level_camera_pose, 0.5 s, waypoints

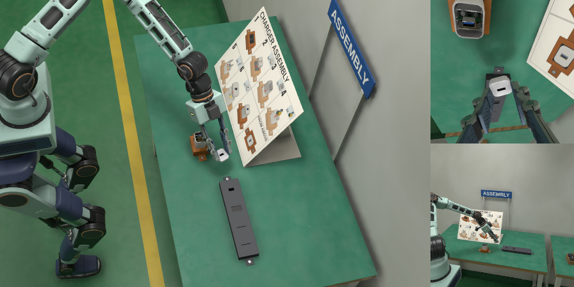R 72 1401 854, 32 83 -45, 82 -1 57, 32. Base. Camera 1508, 3 85 53, 100 -4 0
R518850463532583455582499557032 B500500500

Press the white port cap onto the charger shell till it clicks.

R503848483515583447596501527000
